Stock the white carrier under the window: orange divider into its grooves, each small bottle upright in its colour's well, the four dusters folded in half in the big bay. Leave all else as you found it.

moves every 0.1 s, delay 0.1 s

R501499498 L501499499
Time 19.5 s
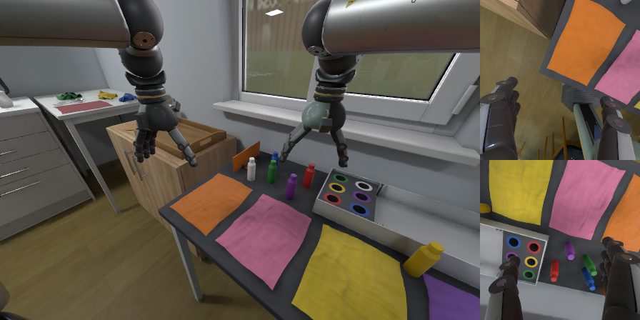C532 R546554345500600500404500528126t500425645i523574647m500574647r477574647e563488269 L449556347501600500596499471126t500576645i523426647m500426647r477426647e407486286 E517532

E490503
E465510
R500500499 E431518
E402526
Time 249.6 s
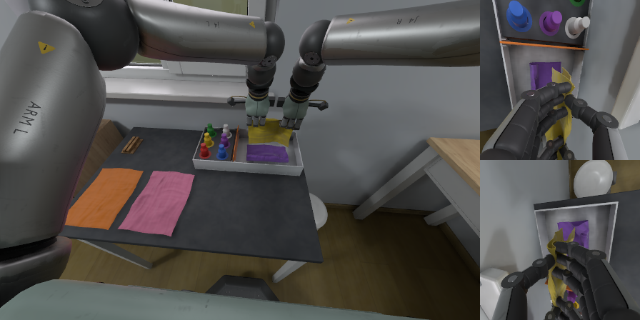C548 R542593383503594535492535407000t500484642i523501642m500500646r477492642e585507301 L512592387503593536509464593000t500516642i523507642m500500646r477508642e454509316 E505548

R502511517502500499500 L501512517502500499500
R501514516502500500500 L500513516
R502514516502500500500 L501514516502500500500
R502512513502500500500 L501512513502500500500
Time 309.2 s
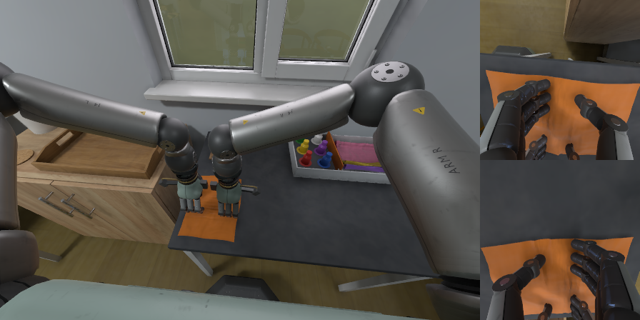C548 R490635319500600499491499400039t500467645i523525647m500523647r477522646e556531315 L459635323500600499509501600036t500533645i523477647m500479647r477478647e399525312 E505548

Ri500494500m500495500r500495500 Li500506500m500507500r500505500
Rm500495500r500495500 Lt500499500i500506500m500507500r500505500
Ri500494500m500495500r500495500 Li500506500m500507499r500505500
Ri500499499m500495500r500495500 Li500507499m500503499r500505500
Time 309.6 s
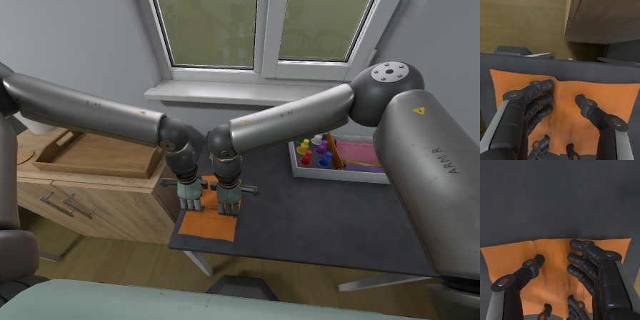C548 R490635319500600498491498400034t500466645i523524647m500518647r477516646e556531315 L459635323500600499509501600033t500534645i523483647m500483648r477484647e399525313 E505548

Ri500499499m500495500r500495500 Li500507499r500505500
Rm500494500r500495500 Li500507499r500505500
Rm500494500r500495500 Li500506500r500505500
Rm500497499r500495500 Li500505500r500506500
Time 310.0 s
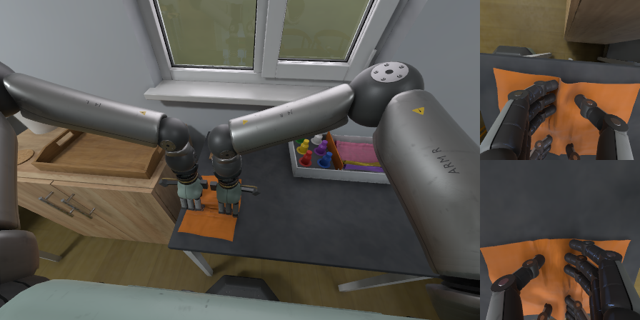C548 R490635319500600498491498400030t500466645i523523647m500514647r477511647e556531315 L459635323500600499509501600029t500533645i523490647m500486647r477488647e399525313 E505548

Rm500499499r500495500 Li500505500
Rr500495500 Li500506500r500502500
R501501501r500495500 L500502500500500500500i500506500r500501499
Rt500503500i500499500m500498500r500498499 L500501500i500501500m500501500r500503499
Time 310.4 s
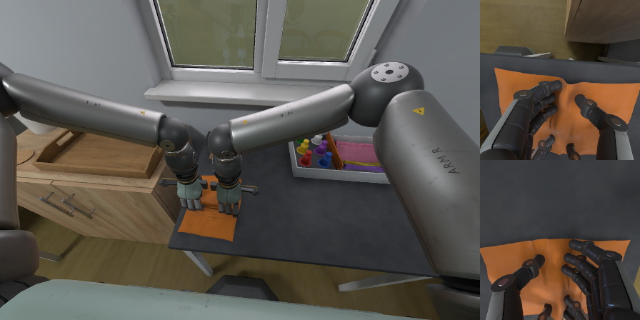C548 R490635319500600498491498400029t500466645i523523646m500513647r477508647e557531316 L459635323500600498509502600030t500533645i523495647m500486647r477490648e398525312 E505548

Rt500512498i500494499m500494498r500494497 Lt500491498i500503497m500505498r500507497
Rt500520494i500490497m500490496r500489494 Lt500482495i500507495m500509496r500511496
Rt500522493i500489497m500489496r500488495 L501501499t500477493i500510495m500511496r500512495
Rt500518494i500490497m500491497r500490496 L501501498t500481494i500509497m500509497
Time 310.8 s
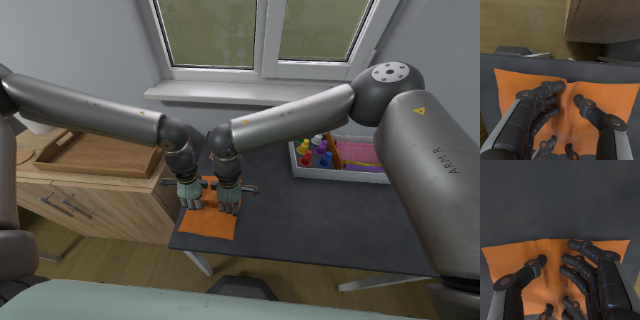C548 R490635319500600498491498400012t500477643i523517645m500507644r477501644e556531315 L459635323500600499509501600015t500525643i523500644m500491644r477497645e398525312 E505548

R501500498t500512496i500492498m500493498r500493498 Lt500487496i500507498m500508498r500507498
Rt500508498i500493499m500493499r500494499 L501500499t500492498i500506499m500507499r500506499
R501501499r500494499 L501501499t500493498r500506499
R501502500t500508498m500492498r500495499 L500502499t500492498m500508498r500506499
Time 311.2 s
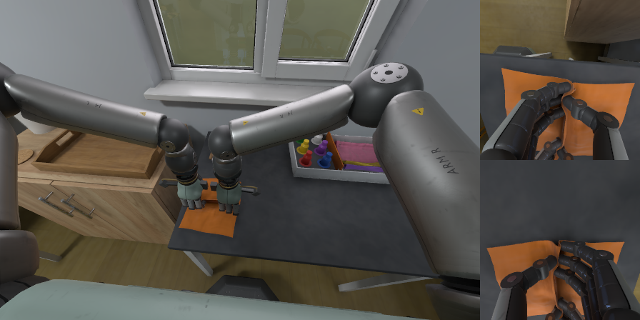C548 R490635319500600498491498400000t500486640i523507643m500503644r477494642e556531315 L459635323500600498509502600000t500513640i523508642m500496644r477505643e399526312 E505548

Rt500510497i500497500m500491497 Lt500491497m500509498
Ri500497500m500490497 L500502500r500505498
Rt500511496 Lt500490496m500509497
R501502499i500498500 L500502500
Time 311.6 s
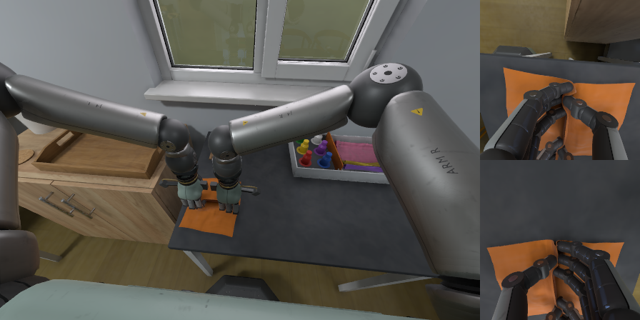C548 R490635320500600499491499400000t500486641i523504643m500503645r477493643e556531316 L459635323500600499509501600000t500514641i523510642m500497645r477506643e399526313 E505548

Ri500498499m500489496
Rt500512495
hold
Ri500499500
hold
R501501500 L500501500
R501499500m500489496 L500499500
R501496499 L500496500
R502491499m500488495 L500491499t500490496
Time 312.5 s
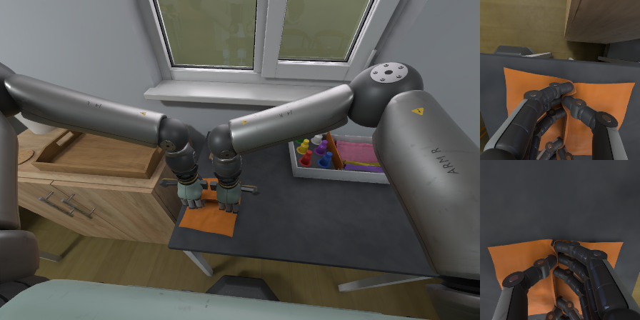C548 R490635319500600498491498400000t500486642i523502642m500503646r477493643e556531315 L459635323500600498509502600000t500513641i523510642m500497645r477506643e398525312 E505548

R502486499t500513495i500499500 L500485499m500510496
R502481498 L501481499501500500500t500489496
R502477499501500500500 L501477499
R502474499t500513494i500499500m500487495 L501473499t500489495
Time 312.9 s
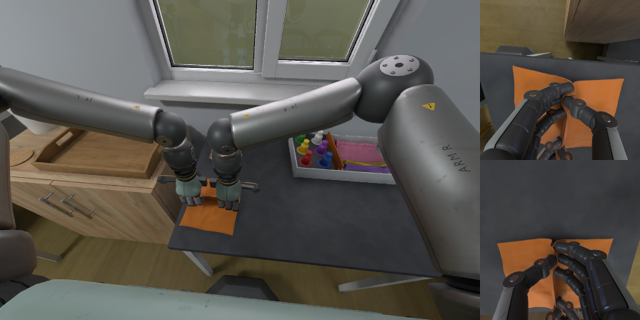C548 R490628319500600499491499400000t500486642i523501642m500503646r477493643e558526314 L459629323500600499509501600000t500513642i523510642m500497646r477506643e397521310 E505548

R502470500501501500500 L502470500501500500500m500511496
R505469500e505477492 L504469500t500489495e500481491
R507468501501501500500i500499500e506469488 L506467501501500500500
R510468501501500500500t500514494e507470487 L509468501501500500500m500511495
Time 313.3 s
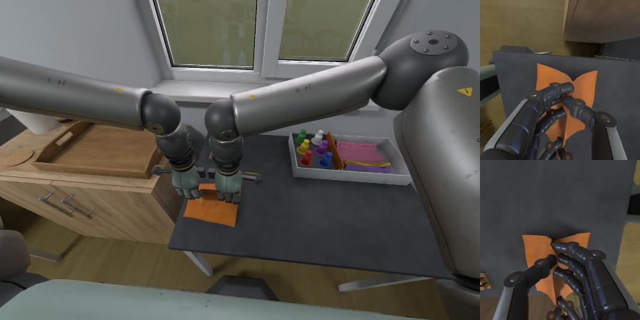C548 R491616320500600500490500400000t500486643i523501643m500503647r477493643e561516310 L461616323501600500510500600000t500513642i523510642m500497646r477506643e396513305 E505548

R512468501501500499500 L511469501501500500500
R513469502502500500500m500486494 L512469502501500501500
R515472503 L515471503502500500500
R518476504501500500500t500514493i500499500e513479486 L518475504502500500500
